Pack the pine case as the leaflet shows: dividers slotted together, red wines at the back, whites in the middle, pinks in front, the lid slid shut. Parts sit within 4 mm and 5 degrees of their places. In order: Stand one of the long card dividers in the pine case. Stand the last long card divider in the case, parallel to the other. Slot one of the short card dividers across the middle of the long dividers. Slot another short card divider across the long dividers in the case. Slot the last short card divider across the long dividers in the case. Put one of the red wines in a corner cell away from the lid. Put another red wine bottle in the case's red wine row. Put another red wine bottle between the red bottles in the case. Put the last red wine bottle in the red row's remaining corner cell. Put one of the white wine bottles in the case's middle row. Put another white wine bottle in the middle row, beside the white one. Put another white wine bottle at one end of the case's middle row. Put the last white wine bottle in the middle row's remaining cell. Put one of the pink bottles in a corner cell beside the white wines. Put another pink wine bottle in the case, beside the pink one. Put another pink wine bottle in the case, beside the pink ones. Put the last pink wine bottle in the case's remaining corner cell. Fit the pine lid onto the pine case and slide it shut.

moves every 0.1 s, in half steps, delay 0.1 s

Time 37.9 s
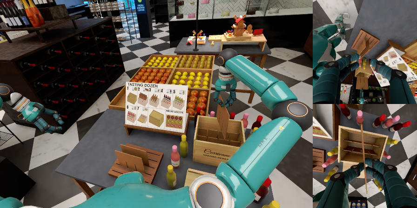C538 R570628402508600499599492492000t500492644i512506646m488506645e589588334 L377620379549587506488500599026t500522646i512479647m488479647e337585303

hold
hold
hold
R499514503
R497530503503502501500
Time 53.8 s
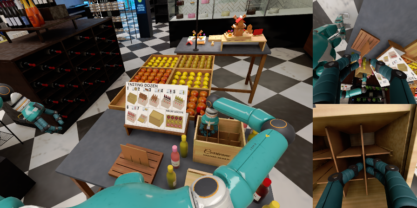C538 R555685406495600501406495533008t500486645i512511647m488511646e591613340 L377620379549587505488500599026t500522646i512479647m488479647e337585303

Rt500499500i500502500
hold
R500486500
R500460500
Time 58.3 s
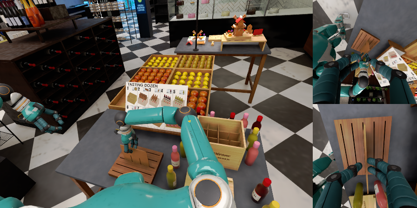C538 R447684388500600500537500593010t500486645i512513647m488513647e520618373 L377620379549587506488500599026t500522646i512479647m488479647e337585303

Rt500505500i500494500m500495500
Rt500506500i500495500m500494500
Rt500502499i500498499m500499499
Rt500510495i500492496m500493496
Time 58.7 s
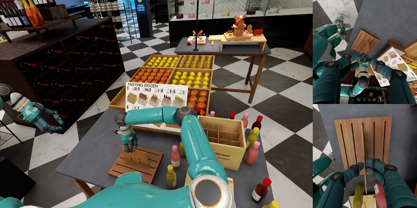C538 R447684388500600500537500593000t500490646i512507648m488508647e520618373 L377620379549587506488500599026t500522646i512479647m488479647e337585303

Rt500519489i500484492m500486493
R500496500t500525485i500480489m500481490
R503476501m500482491e503478501
R509452500500502500500i500480489
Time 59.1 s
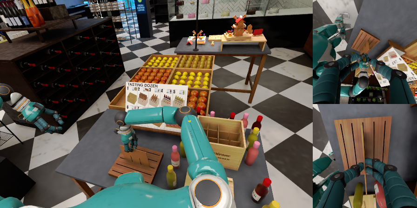C538 R447682388500600500537500593000t500492645i512506646m488506646e521617374 L377620379549587505488500599026t500522646i512479647m488479647e337585303

R536434502502510499500
R565428505502518499500
R583424506500522500500
R592422506500524500500
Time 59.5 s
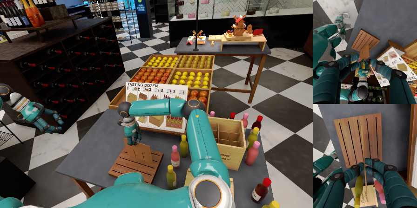C538 R460666389500600501548499588000t500492645i512506646m488506646e533608373 L377620379550587506488500599026t500522646i512479647m488479647e337585303

R592420506501524497500
R592420506501524497500
R592420506499526498500e573452468
R594422505499526498500
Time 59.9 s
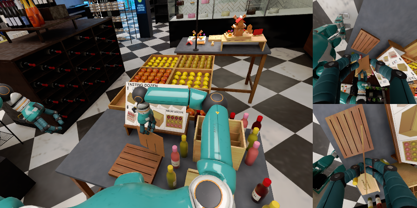C538 R478651390501600502561498579000t500492645i512506646m488506646e547601369 L377620379550587506488500599026t500522646i512479647m488479647e337585303

R598428505499526498500
R603434506501528497500
R607442506501528497500
R610452507501528497500
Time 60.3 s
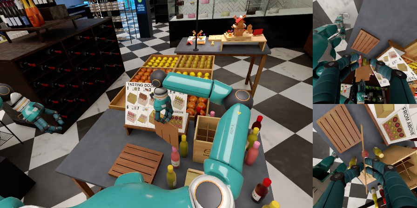C538 R503634392502600503578497562000t500492645i512506646m488506646e567592357 L377620379550587506488500599026t500522646i512479647m488479647e337586303

R614464507501530497500
R619474508500532496500e560490443
R621484507498534496500e555492441
R621490507501534497500
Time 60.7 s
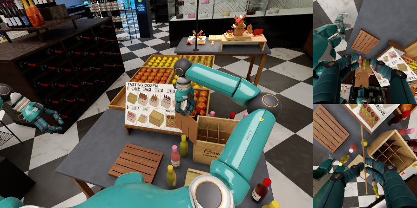C538 R528628393504600502591495542000t500492645i512506646m488506646e580590345 L377620379550587505488500599026t500522646i512479647m488479647e337585303

R623496508501532497500
R623502508498532496500
R621502507500532496500
R619502508500532496500
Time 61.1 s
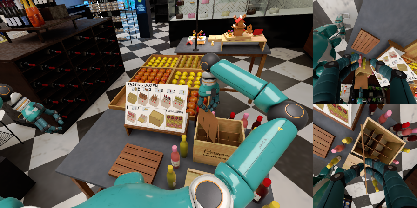C538 R552627395506600501598494521000t500492645i512506646m488506646e588591336 L377620379550587505488500599026t500522646i512479647m488479647e337585303

R612500506501530497500
R603500506501528497500
R580500504501522497500
R561502504499516498500
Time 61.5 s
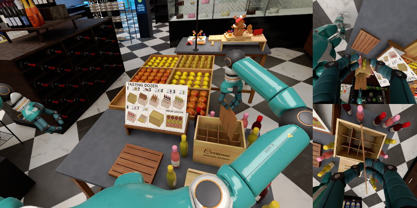C538 R576628397507600500600493499000t500492645i512506646m488506646e593592329 L377620379549587506488500599026t500522646i512479647m488479647e337585303

R538500503501510497500
R520500502501506497500
R509500500
R504500500
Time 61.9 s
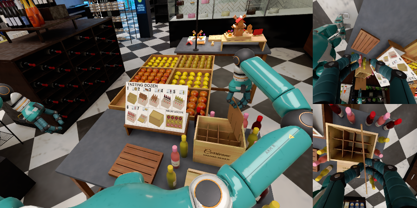C538 R583628397508600500599492492000t500492645i512506646m488506646e593592328 L377620379549587506488500599026t500522646i512479647m488479647e337585303

hold
hold
hold
R502514504500504504500
R502530506499504507500
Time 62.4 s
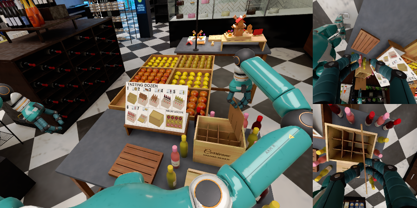C538 R584628397509600500599491492000t500492645i512506646m488506646e593593328 L377620379549587506488500599026t500522646i512479647m488479647e337585303

R502538504
R501536502501502502500
R500534500501508502500
R500530500500514500500e502498495
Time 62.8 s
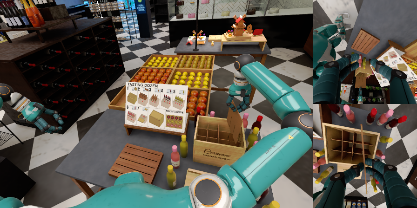C538 R584635398505600499599495490000t500492645i512506646m488506646e594594327 L377620379549587505488500599026t500522646i512479647m488479647e337585303

R500524500500520500500
R500518500500526500500
R500522500500524500500
R500528500500516500500
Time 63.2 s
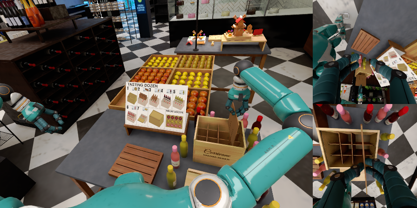C538 R584641398505600498596495473000t500492645i512506646m488506646e595595327 L377620379549587506488500599026t500522646i512479647m488479647e337585303

R500534500500508500500
R502538499
R502548499
R500558500
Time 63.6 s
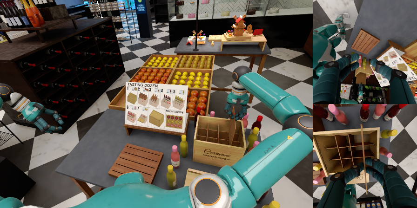C538 R584649398504600498595495468000t500492645i512506646m488506646e596597326 L377620379549587506488500599026t500522646i512479647m488479647e337585303

R500564500
R500566500
R500568500
R500568500
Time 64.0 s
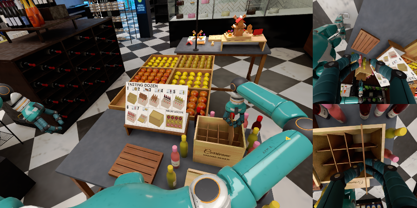C538 R584661398504600497595495468000t500492645i512506646m488506646e596599326 L377620379549587506488500599026t500522646i512479647m488479647e337585303

R500566500
R500564500
R500554500
R500544500
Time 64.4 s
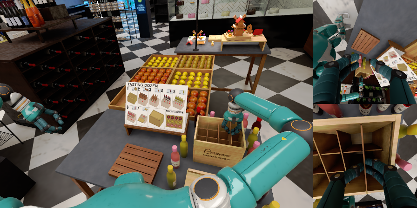C538 R584678398504600497595495468000t500492645i512506646m488506646e597604328 L377620379549587506488500599026t500522646i512479647m488479647e337585303

R500532500
R500526500
R502514499t500523487i500479488
hold
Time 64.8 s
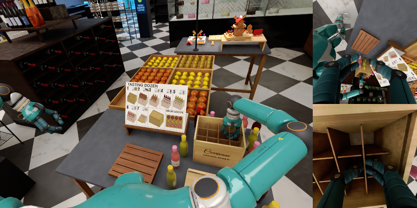C538 R584684398504600498595495468000t500492645i512506646m488506646e597606329 L377620379549587506488500599026t500522646i512479647m488479647e337585303

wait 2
Rt500512494i500489495m500491496
Rt500501500i500499500m500499500
Rt500499500i500501500m500501500
Rt500498500i500503500m500503500
Rt500497499i500504499m500504499
Rt500495500i500506500m500505500
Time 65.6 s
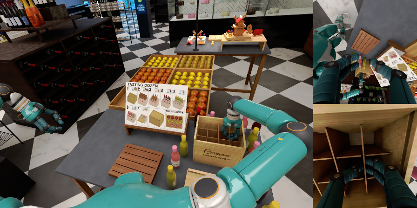C538 R584684398504600498595495468001t500490645i512508647m488508646e597606329 L377620379549587506488500599026t500522646i512479647m488479647e337585303

Rt500494500i500506500m500505500
Rt500497501
R498486501
R499458503e498480496
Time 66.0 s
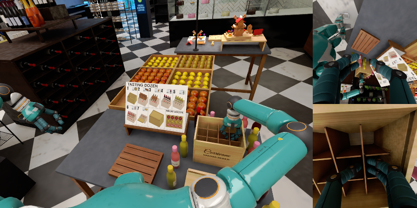C538 R584684398504600498595495468012t500484645i512514646m488513646e597606329 L377620379549587506488500599026t500522646i512479647m488479647e337585303

R499434503m500501501
R498420501500496500500
R501426506501484502500
R506448513500466504500
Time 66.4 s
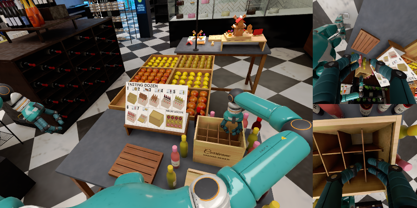C538 R584672398504600498595495469013t500485646i512514646m488515647e597601327 L377620379549587506488500599026t500522646i512479647m488479647e337585303

R507468517500448504500
R509478520501438506500
R510482522499434507500
R511486521499432507500
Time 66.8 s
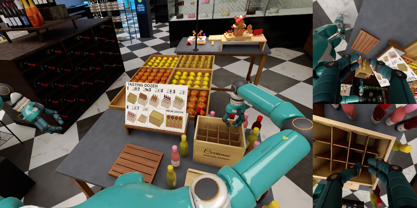C538 R585663402501600500600499504013t500485646i512514646m488515647e596601328 L377620379549587505488500599026t500522646i512479647m488479647e337585303

R510490524499432507500
R511492521498432505500
R510494522496432506500e481502532
R510496522496432506500
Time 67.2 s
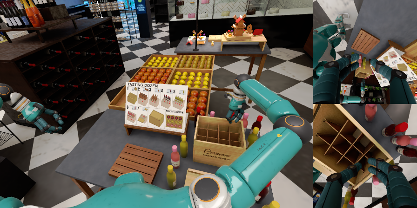C538 R588660406497600498585504553013t500485646i512514646m488515647e593602333 L377620379549587506488500599026t500522646i512479647m488479647e337585303

R510498524495430504500
R512502523495432504500
R510500522495432504500
R510500522494432502500
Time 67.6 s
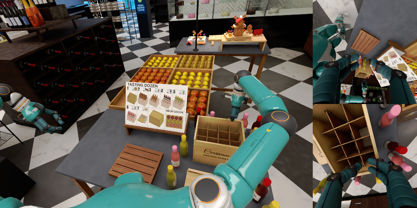C538 R590660411496600492548509587013t500485646i512514646m488515647e588604341 L377620379549587505488500599026t500522646i512479647m488479647e337585303

R510500522494432501500
R508500523494432501500
R508500523494432501500
R510502522495432498500
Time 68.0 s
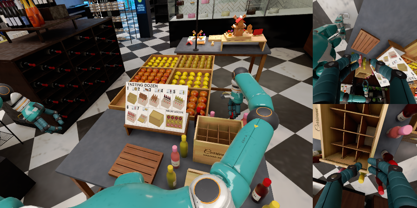C538 R592660417501599486492514599013t500485646i512514646m488515647e579607353 L377620379549587506488500599026t500522646i512479647m488479647e337585303

R510502522495432498500
R510500522495430498500
R507500521495430498500
R509500520494432496500
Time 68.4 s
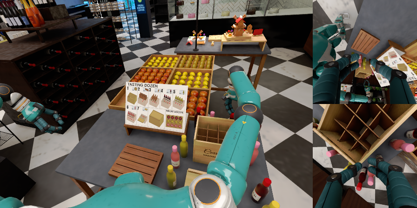C538 R595660422510598485444518581013t500485646i512514646m488515647e572608358 L377620379549587506488500599026t500522646i512479647m488479647e337585303

R510500522496432495500e486494508
R510500522498432494500e498490501
R509500520498432494500e507494495
R509502520498432494500e513496490
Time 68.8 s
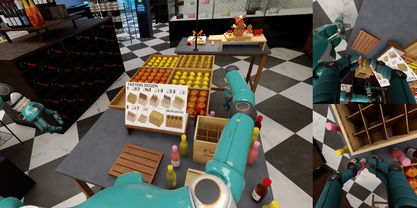C538 R597660426521597490413523542013t500485646i512515646m488515647e570607359 L377620379549587506488500599026t500522646i512479647m488479647e337585303

R511506519498432494500e520498487
R511510521499432494500
R511516521499432494500
R511522519502434495500
